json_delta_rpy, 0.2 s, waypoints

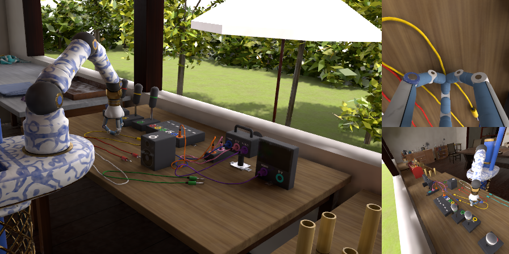R 523 321 768, 0 0 -100, 76 -65 0, 0, tips 0 -8 134, 7 4 134, -7 4 134. Base. Camera -415 -1159 1376, 67 68 -31, 72 -69 5

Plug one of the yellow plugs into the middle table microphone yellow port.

{"arm": {"position": {"x": 0.0, "y": -0.2, "z": -0.1}, "thumb": {"thumb_x": 0.0, "thumb_y": -4.0, "thumb_z": -3.0}, "index": {"index_x": 1.0, "index_y": 0.0, "index_z": -4.0}, "middle": {"middle_x": -2.0, "middle_y": 1.0, "middle_z": -4.0}}}
